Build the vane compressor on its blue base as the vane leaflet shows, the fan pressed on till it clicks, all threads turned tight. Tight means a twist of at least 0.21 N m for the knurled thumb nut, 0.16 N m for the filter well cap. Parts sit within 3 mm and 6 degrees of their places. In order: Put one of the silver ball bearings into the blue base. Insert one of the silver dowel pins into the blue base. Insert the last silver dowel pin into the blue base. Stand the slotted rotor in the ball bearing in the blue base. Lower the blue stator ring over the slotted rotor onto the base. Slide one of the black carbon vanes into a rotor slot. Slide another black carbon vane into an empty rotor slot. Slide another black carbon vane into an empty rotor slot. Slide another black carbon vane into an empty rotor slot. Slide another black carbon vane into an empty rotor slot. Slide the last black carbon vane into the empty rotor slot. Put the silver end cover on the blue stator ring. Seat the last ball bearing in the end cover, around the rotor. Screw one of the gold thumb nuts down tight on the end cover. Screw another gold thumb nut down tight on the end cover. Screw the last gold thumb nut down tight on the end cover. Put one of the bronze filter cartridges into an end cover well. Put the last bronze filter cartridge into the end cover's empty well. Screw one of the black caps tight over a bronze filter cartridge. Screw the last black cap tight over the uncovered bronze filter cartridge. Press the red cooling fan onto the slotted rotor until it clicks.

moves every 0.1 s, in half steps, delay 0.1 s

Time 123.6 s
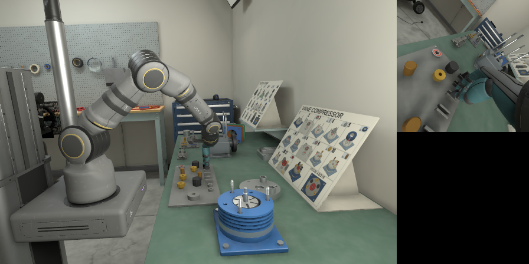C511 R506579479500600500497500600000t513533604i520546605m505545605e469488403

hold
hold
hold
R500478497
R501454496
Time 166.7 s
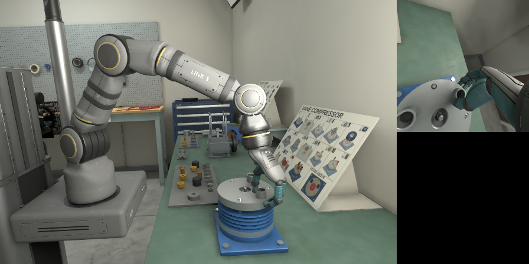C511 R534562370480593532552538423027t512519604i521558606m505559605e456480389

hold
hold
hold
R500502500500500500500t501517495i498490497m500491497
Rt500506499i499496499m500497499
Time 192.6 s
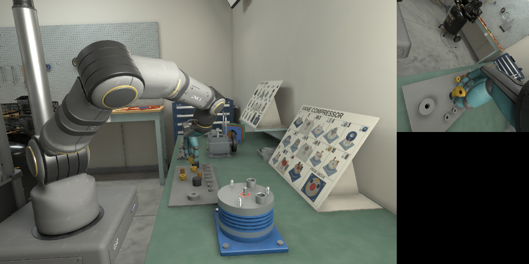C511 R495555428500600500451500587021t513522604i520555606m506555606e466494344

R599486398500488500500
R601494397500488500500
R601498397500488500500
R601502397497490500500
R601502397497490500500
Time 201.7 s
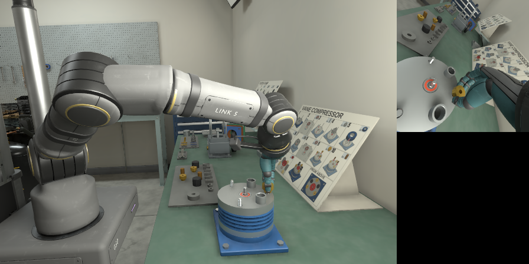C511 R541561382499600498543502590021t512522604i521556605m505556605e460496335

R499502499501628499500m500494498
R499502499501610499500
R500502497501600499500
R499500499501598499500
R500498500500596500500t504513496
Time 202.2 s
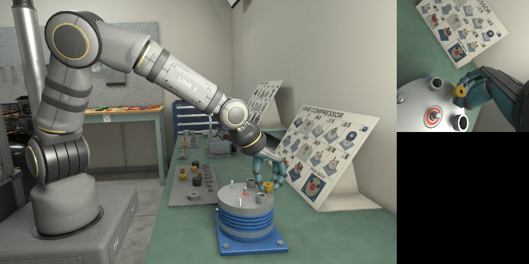C511 R541561382498600500598502522021t511523604i520556605m505556605e449476360

R500498500499598499500
R501500499499614499500
R501500499497634497500e540524560
R501500499496650499500
R501500499496656499500
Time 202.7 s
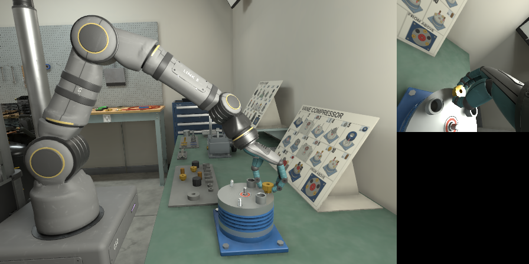C511 R540561382498600502591502458021t513523604i520556605m505556605e450475378

R501500499497658500500
R501500499497658500500
R501500499499658501500
R500500500499652501500
R500500500499616501500t504515497
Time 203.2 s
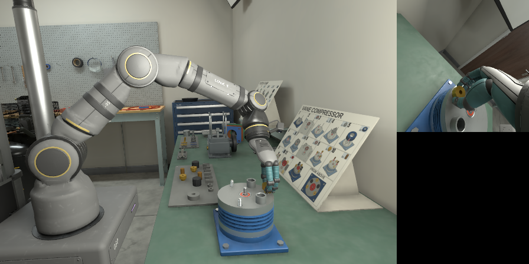C511 R541561382501600501491501400021t512521604i520555605m505555605e468490388

R500500500499572501500t504512498i499495499m500496499
R500500500500536500500t502505499i500498499m500498499
R500500497500516500500t500499500i500500499m500500499
R500500497500502500500t500498500i500501500m500501500
R500498497500484500500t500498500i500502500m500502500
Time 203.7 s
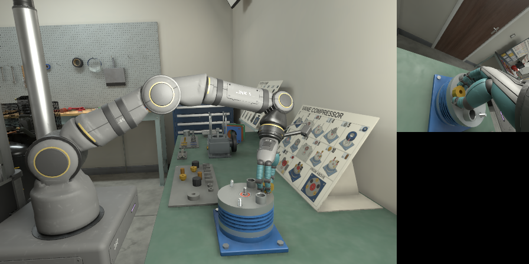C511 R541561382501600500440500420023t512521604i520556605m505556605e478504388

R500498500500442500500t500498499i500502500m500502500
R500500500500398500500t500495500i500506500m500506500
R500498500500364500500e415388488
R499498499500348500500t501497500
R499498499500344500500t501500500
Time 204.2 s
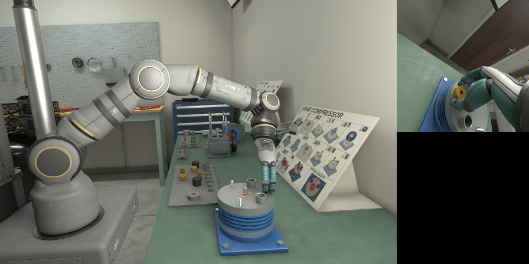C511 R541561382500600500482500402033t512516604i520561605m505561605e470492389

R497498500500342500500
R499498501501342499500
R497498503501344499500
R497500500501360499500
R499498499501378499500
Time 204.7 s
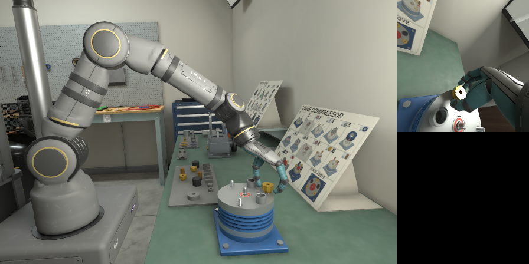C511 R541561382499600501581501441034t513516604i520563605m505563605e452476379

R501498499501394499500
R503498497501400499500
R506498497501402499500
R506496497503404497500e519542364
R504494498504392498500
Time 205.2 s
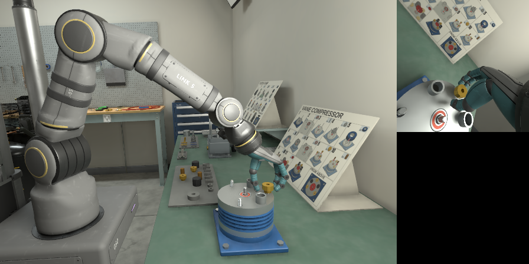C511 R540562382498600499598502517034t513516604i520563605m505563605e449475364

R504490498504374498500
R504488496504358498500
R504490496506348500500
R503496494504344501500
R501500496504344501500
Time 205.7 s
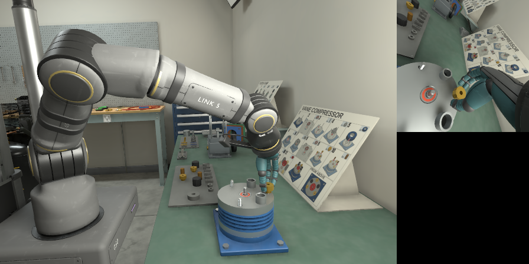C511 R541561382500600498548502588034t513516604i520563605m505563605e459493337

R501502496501346501500t500505500i500495500m500496500
R500504497501350501500
R499504499500370503500i500495500
R497502500500416503500t500504500i500499500m500496500
Ri499500500m500496501
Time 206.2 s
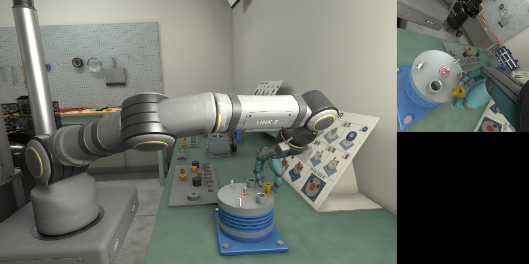C511 R541561382502600500445501584027t513520604i520559605m505559605e480515350

R497498497500488503500t500503501i500501500
R497500497t500499500i500499500m500501500
Rt501504499i500496500m500498499
R499500499499502501500t501509497i500494499m500496498
R499500499500538500500t501510497m500495498
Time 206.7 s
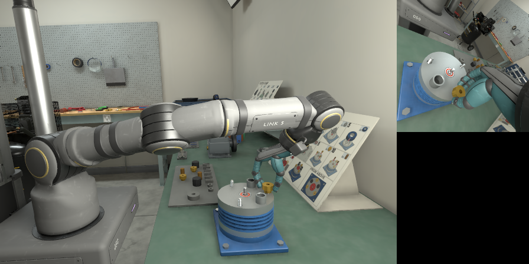C511 R541561382500600500431500573025t512521605i520559606m505558605e484519358

R500498500499584499500t501508498
R499498499500626500500t501510498i499495499m500495499e413426365
R499498499500648500500t502510498i499494499
R499498499503656500500t502512497i498493498m500494498
R497498500503658500500t502513497m500494498
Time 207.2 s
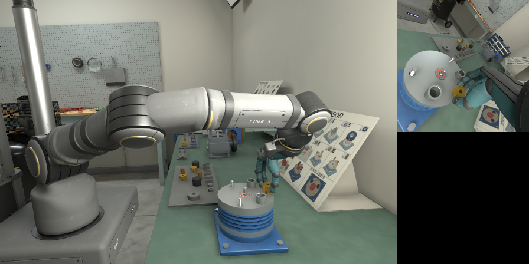C511 R541561382500600498482502598022t512522604i521557605m505556605e473509340

R497500500503658500500
R497502500503658500500
R497502500501644499500
R499502499501624499500
R499502499501608499500
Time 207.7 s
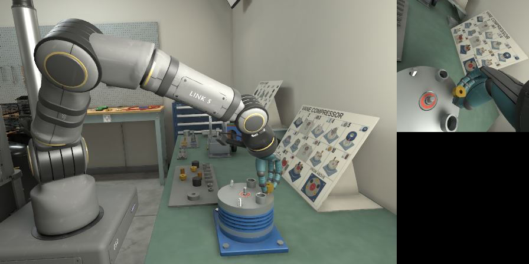C511 R541561382498600499580502560021t511522604i520556605m505556605e453483345

R499500499501598499500
R500498500499594499500
R500498500499594499500t504513497
R500498500499596499500
R501498499499614499500e519512565
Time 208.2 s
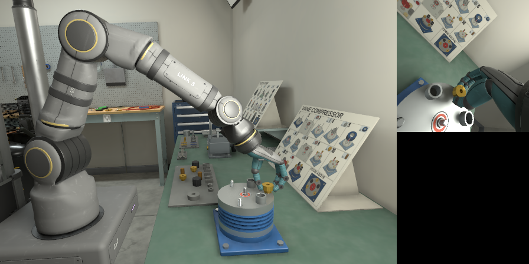C511 R540561382498600501600502499021t511523604i520557605m505556605e448474371

R503498500499634499500
R503498500497650497500
R503498500496656499500
R503500500496658499500
R503500500497658500500
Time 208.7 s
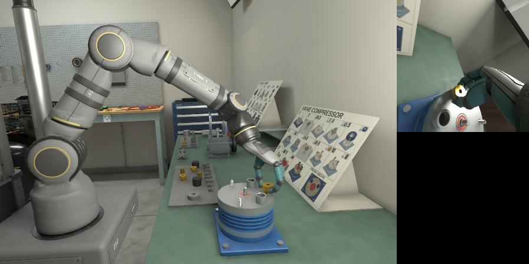C511 R540561382500600502554502416021t513522605i520557605m505555605e456479384

R501500499497658500500
R501500499499650501500
R501500499499612501500
R500500497499568501500t503511497i500496499m500496498
R500498497499532501500t501504500i500499500m500498500
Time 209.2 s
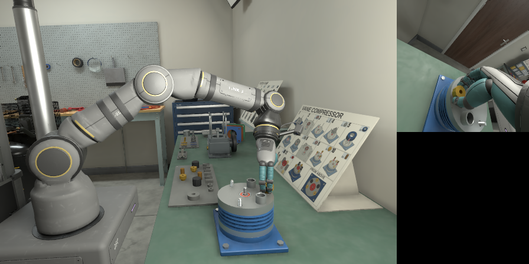C511 R541561382501600501458501409021t512522605i520556605m505556605e475500390

R500498497500514500500t500499500i500501500m500501500
R500498497500500500500t500499500
R501500499500480500500t501498500i500502500m500502500
R501500499500438500500t501498500i500503500m500503500e462440502
R501500499500394500500t501495500i500506500m500506500
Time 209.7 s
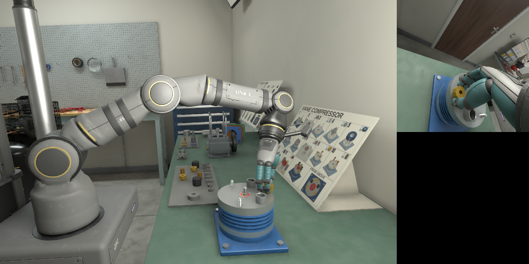C511 R541561382500600500442500418025t511519605i520557605m505557605e477503390

R499498499500362500500i500504500
R497498500500348500500t501497500i500503500
R499498501500344500500t501499500
R499498501501342499500
R499498501501342499500
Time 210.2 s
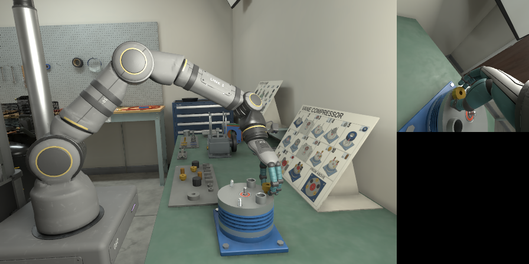C511 R541561382500600500528500404035t512515605i520563605m505563605e461483387

R496498502501346499500
R497498500501362499500t500501500
R499498499501382499500
R503498497501396499500
R503500497501404499500
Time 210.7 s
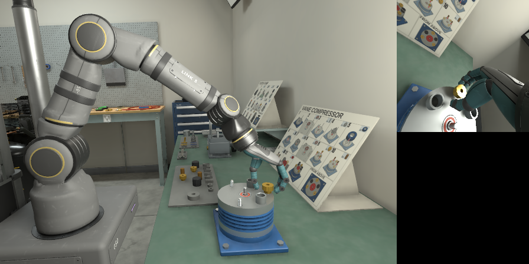C511 R540561382498600501597502475035t513515605i520563605m505563605e448474375

R503498497501406499500
R504496498503406497500e518538368
R506494500504396498500
R506490500504378498500
R506490497504360498500
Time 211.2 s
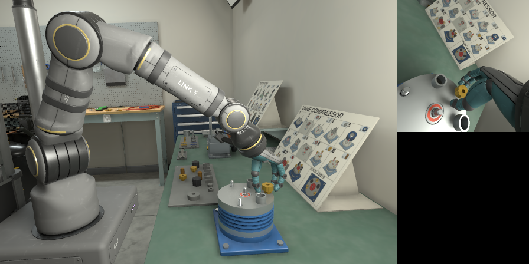C511 R540562382498600498590502543035t513516605i520563605m505563605e451478354

R504490496504348498500
R504496493506344500500
R501498496504342501500
R501502496503346503500t500506500i500496500m500495500
R500502497501350501500
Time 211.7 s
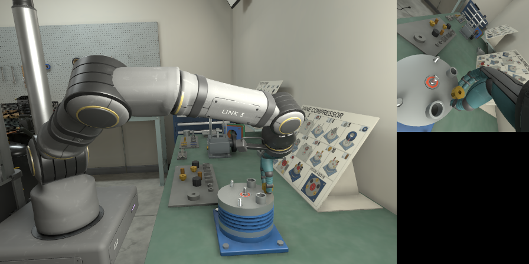C511 R541561382500600499507501600035t513516605i520563605m505563605e467503337

R499504499500368503500t500506500i500496500m500495500
R496502499500410503500t500506500i500496500m500495500
Rt500505500i500501500m500495500
Rt500502499i501500500m500499500
Rt500507498i500498500m500498499
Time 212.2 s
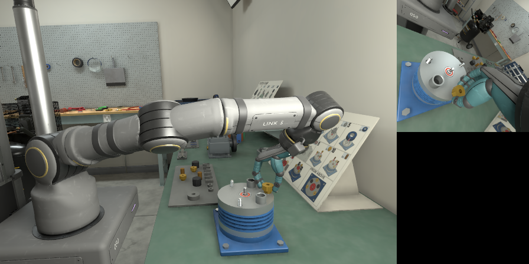C511 R541561382501600500434500575024t513522605i520559605m505557605e483518357

Rt501512496i499495499m500495498
Rt502515496i499494499m500494498
R500500500500532500500t502514496m500494497
R500498500500576500500t502514496i499494499m500492497
R499498499500618500500
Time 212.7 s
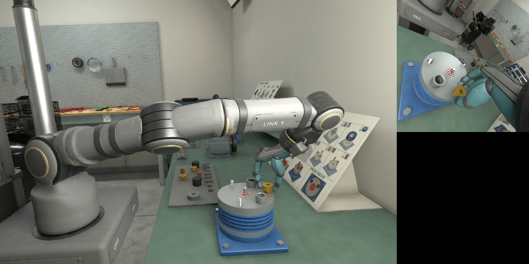C511 R541561382500600499433501575021t512523604i520557605m505557605e483518357

R497498500500642500500t501512497i499495499m500493498e398414378
R497498500501654501500t501514497i499494499
R499498501503658500500t501514496
R499500501503658500500
R499502501501656499500
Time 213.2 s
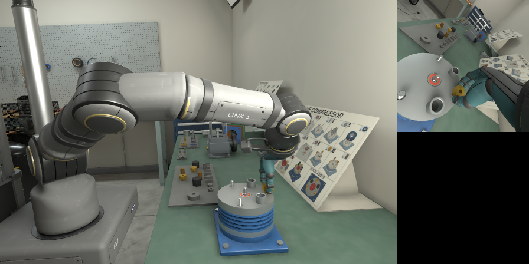C511 R541561382499600498522502597021t513523605i520557605m506556605e464500336

R497502500501646499500
R499502499501628499500
R499502499501612499500
R501500499500602500500e477456635
R500500500499596499500
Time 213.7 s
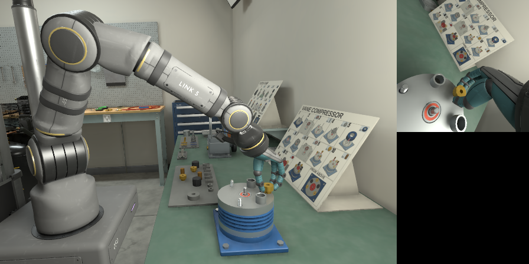C511 R540562382499600500594501534021t512523604i520557605m506557605e450477356

R501500499499594499500
R501500499499594499500
R501500499497610500500
R504500498497632500500
R503500497497648500500
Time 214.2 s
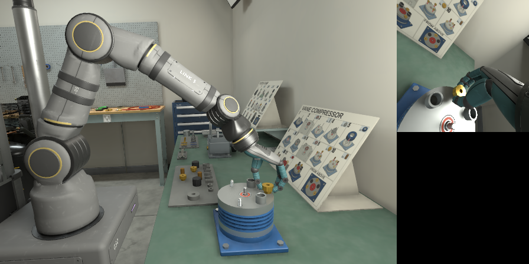C511 R540561382499600502594502466021t512523604i520557606m506557605e449474376

R503500497496656499500
R503500497496656502500
R501500499496658502500
R501500499497658503500
R500500500497652503500t504516496i500497499m499495498
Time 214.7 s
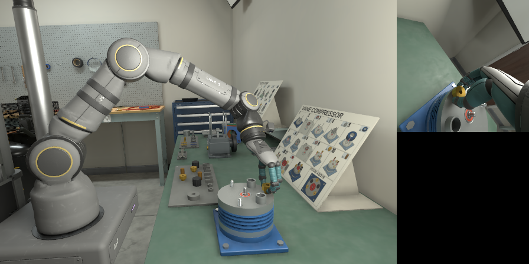C511 R541561382501600502514502401021t512522605i520556605m506556605e463485388

R499500499497616503500
R499500499499570501500t504512497m499495498
R499500499500534503500t501504499i500499499m500498499
R499498499500516503500t499499500i499500500m501500500
R500500497500502503500t499498500i499501500m501501500
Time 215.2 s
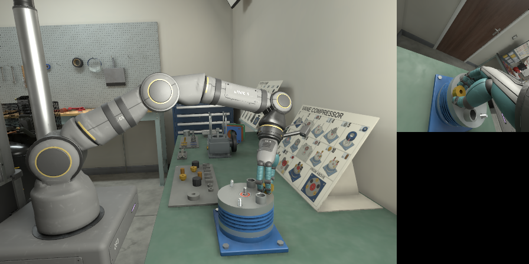C511 R541561382501600500443501418021t512522605i520556605m505556605e477503390

R499498499500484500500t499498500i500502500m501502500
R499500499500442500500t500498500i500502500m500503500
R500498500500398500500t500495500i500505500m500505500e435406502
R500498500500362500500t501495500i500505500m500505500
R500498500500348500500t501497500
